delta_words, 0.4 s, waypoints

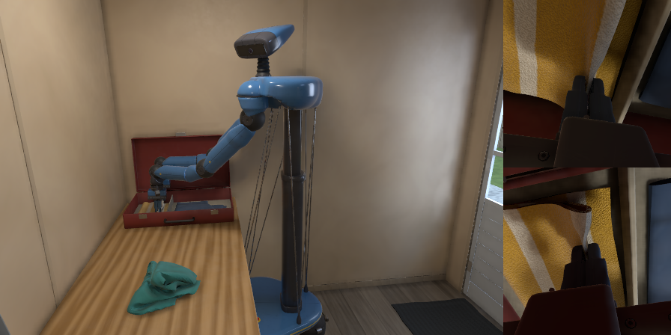R -555 716 1887, -3 100 0, 99 3 11, 4. L -533 716 1699, -5 100 -1, 99 5 11, 6. Base. Camera 785, -1 27 96, 100 2 0

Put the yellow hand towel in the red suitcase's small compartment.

R right 1 down 13 tipaway 0 close 4 L right 10 down 12 away 1 tipright 1 open 1 B500500500
